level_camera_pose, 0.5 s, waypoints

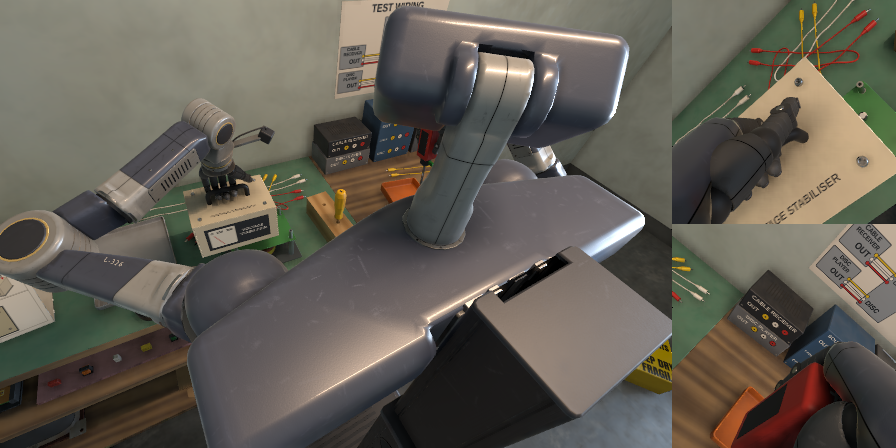R 278 468 743, 0 100 0, -49 0 87, 36, tips 16 13 124, 23 64 127, 6 64 127, -12 54 121, -28 56 109. L -196 551 551, 13 94 -32, 36 -35 -87, 0, tips 65 -95 80, 23 -66 97, 5 -67 101, -13 -63 97, -33 -107 100. Base. Camera 789, 6 73 68, 100 -8 0
R570617436500600500451500587036t500500500i500500500m500500500r500500500l500500500 L451638388513594468536465413000t500500500i500500500m500500500r500500500l500500500 B500500500

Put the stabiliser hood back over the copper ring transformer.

R570617436500600500451500587021t504536490i496476490m499488496r500501500 L462641393513594469537467413000i500500499m500500499r500500499
